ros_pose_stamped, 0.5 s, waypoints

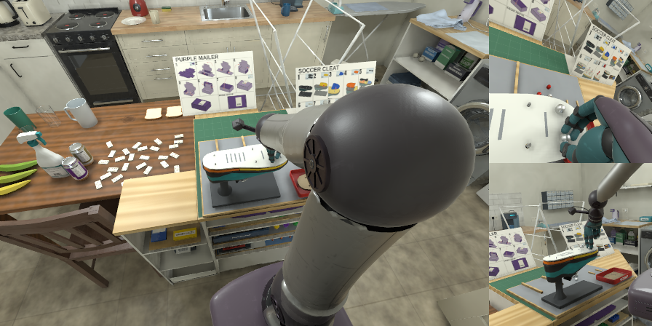R 453 -116 230, 0 1 -100, 73 -68 -1, 8, tips 14 36 124, 24 60 125, 5 58 125, -10 43 56, -22 42 51. Base. Camera 14 129 770, 62 -20 -76, -31 -95 0
pose: {position: {x: 0.4532, y: -0.1164, z: 0.2304}, orientation: {x: -0.917, y: -0.399, z: 0.000, w: 0.004}}
gripper: {position: 0.0082}
thumb: {thumb_x: 0.0145, thumb_y: 0.0359, thumb_z: 0.1239}
index: {index_x: 0.0238, index_y: 0.0600, index_z: 0.1251}
middle: {middle_x: 0.0053, middle_y: 0.0582, middle_z: 0.1246}
ring: {ring_x: -0.0103, ring_y: 0.0431, ring_z: 0.0558}
little: {little_x: -0.0221, little_y: 0.0421, little_z: 0.0506}
base: {forward: 0.0000, left: 0.0000, turn_left: 0.000}

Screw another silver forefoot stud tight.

pose: {position: {x: 0.4542, y: -0.1152, z: 0.2293}, orientation: {x: -0.994, y: 0.113, z: 0.002, w: -0.001}}
gripper: {position: 0.0000}
thumb: {thumb_x: 0.0192, thumb_y: 0.0508, thumb_z: 0.1189}
index: {index_x: 0.0218, index_y: 0.0500, index_z: 0.1215}
middle: {middle_x: 0.0055, middle_y: 0.0528, middle_z: 0.1224}
ring: {ring_x: -0.0106, ring_y: 0.0426, ring_z: 0.0556}
little: {little_x: -0.0217, little_y: 0.0421, little_z: 0.0505}
base: {forward: 0.0000, left: 0.0002, turn_left: 0.000}
